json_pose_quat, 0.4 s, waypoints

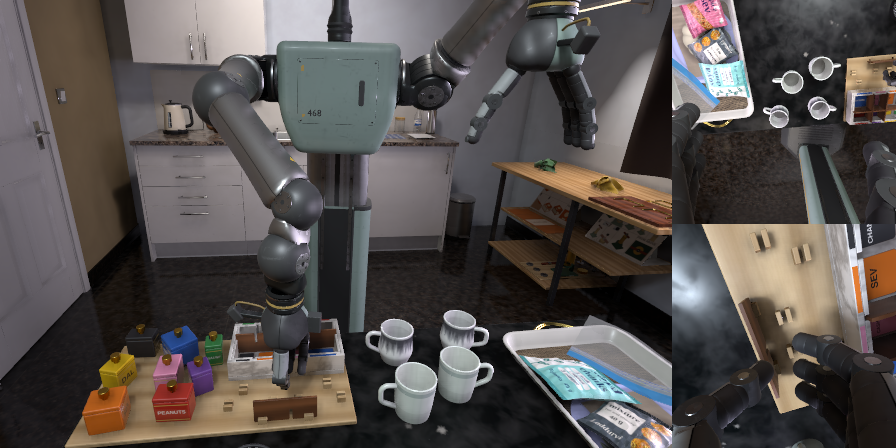R 612 -56 844, -8 -2 -100, -100 5 8, 15, tips 0 -18 145, 23 16 147, 0 15 146, -23 16 146. L 567 293 1255, 0 0 -100, 0 -100 0, 126, tips 0 76 145, 23 -74 147, 0 -74 147, -23 -74 147. Base. Camera 1136 40 1322, -93 -3 -35, -4 100 2
{"right": {"position": [0.612, -0.056, 0.844], "rotation": [0.035, 0.688, -0.724, -0.022], "gripper": 0.015, "thumb": [0.000, -0.018, 0.145], "index": [0.023, 0.016, 0.147], "middle": [0.000, 0.015, 0.146], "ring": [-0.023, 0.016, 0.146]}, "left": {"position": [0.567, 0.293, 1.255], "rotation": [0.000, 1.000, 0.000, -0.001], "gripper": 0.126, "thumb": [0.000, 0.076, 0.145], "index": [0.023, -0.074, 0.147], "middle": [0.000, -0.074, 0.147], "ring": [-0.023, -0.074, 0.147]}, "base": [0.000, 0.000, 0.000]}

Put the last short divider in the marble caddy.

{"right": {"position": [0.632, -0.058, 0.843], "rotation": [0.031, 0.758, -0.652, -0.022], "gripper": 0.016, "ring": [-0.023, 0.015, 0.146]}, "left": {"position": [0.567, 0.292, 1.255]}}
